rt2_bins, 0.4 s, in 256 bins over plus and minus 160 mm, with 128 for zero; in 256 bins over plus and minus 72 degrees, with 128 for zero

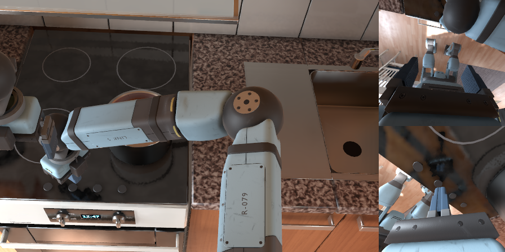R 521 44 54, 0 -1 -100, 83 -55 0, 0. L 427 68 319, 0 0 -100, 0 -100 0, 94. Camera 33 -193 928, 59 -3 -81, 1 -100 5

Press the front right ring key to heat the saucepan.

0 124 132 123 128 128 128 255 128 128 128 128 128 128 0
